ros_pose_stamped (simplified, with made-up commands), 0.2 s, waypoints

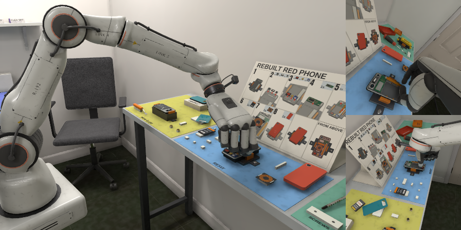R 555 -395 32, 1 -7 -100, -28 -96 6, 0, tips 24 53 155, 27 81 157, 8 62 106, -14 57 94, -30 55 84. Camera -74 -772 433, 64 68 -35, 72 -69 -2
pose: {position: {x: 0.5551, y: -0.3949, z: 0.0318}, orientation: {x: 0.989, y: -0.143, z: 0.009, w: 0.033}}
gripper: {position: 0.0000}
thumb: {thumb_x: 0.0243, thumb_y: 0.0526, thumb_z: 0.1551}
index: {index_x: 0.0267, index_y: 0.0808, index_z: 0.1572}
middle: {middle_x: 0.0080, middle_y: 0.0619, middle_z: 0.1055}
ring: {ring_x: -0.0141, ring_y: 0.0573, ring_z: 0.0935}
little: {little_x: -0.0300, little_y: 0.0553, little_z: 0.0844}

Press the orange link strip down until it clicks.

pose: {position: {x: 0.5565, y: -0.3955, z: 0.0356}, orientation: {x: 0.993, y: -0.117, z: 0.009, w: 0.032}}
gripper: {position: 0.0072}
thumb: {thumb_x: 0.0243, thumb_y: 0.0450, thumb_z: 0.1546}
index: {index_x: 0.0252, index_y: 0.0884, index_z: 0.1567}
middle: {middle_x: 0.0087, middle_y: 0.0616, middle_z: 0.1048}
ring: {ring_x: -0.0142, ring_y: 0.0574, ring_z: 0.0934}
little: {little_x: -0.0295, little_y: 0.0552, little_z: 0.0844}
